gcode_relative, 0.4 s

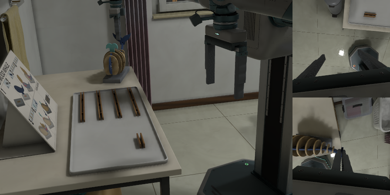R 396 -746 909, 0 0 -100, -54 -84 0, 5. L 471 377 986, 0 0 -100, 0 -100 0, 128. Base. Camera 1045 1214 1353, -35 -86 -36, -92 39 -5

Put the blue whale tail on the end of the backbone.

T1 G91 G1 X-0.3 Y0.3 Z-8.1 A0.0 B0.0 C0.0 S0.5
